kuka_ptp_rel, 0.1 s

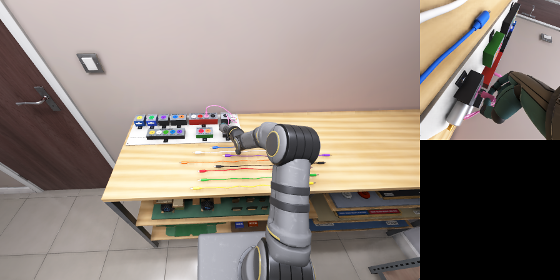R joints 11 41 14 102 -22 -33 -65, 665 35 55, 81 -36 -45, 43 90 6, 2, tips 15 28 90, 16 48 92, 5 37 55. Torso joints 548. Base. Camera 20 156 645, 68 -3 -73, -4 -100 0

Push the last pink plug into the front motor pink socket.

GRIP(0.0)
